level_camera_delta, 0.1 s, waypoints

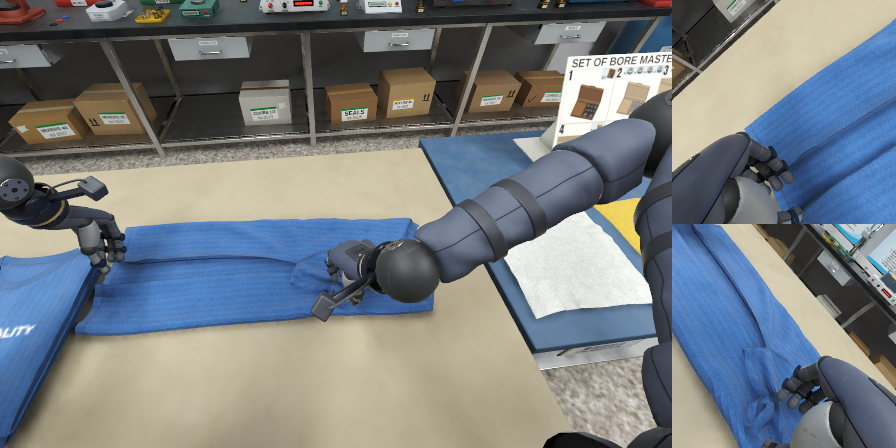R 17 485 273, -1 100 2, -49 -2 87, 41, tips 15 19 124, 21 75 125, 4 75 125, -13 76 122, -27 78 110. L -430 470 319, 5 93 -37, 12 -37 -92, 24, tips 15 -27 125, 21 -66 126, 4 -66 125, -12 -67 122, -28 -69 109. Base. Head -7 49. Camera 544, 0 75 66, 100 0 0

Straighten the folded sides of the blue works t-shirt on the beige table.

R497499498500484500499t500500500i500500500m500500500r500500500l500500500 L500501500500500500499t500499500m500500500r500500500l500500500 E505500
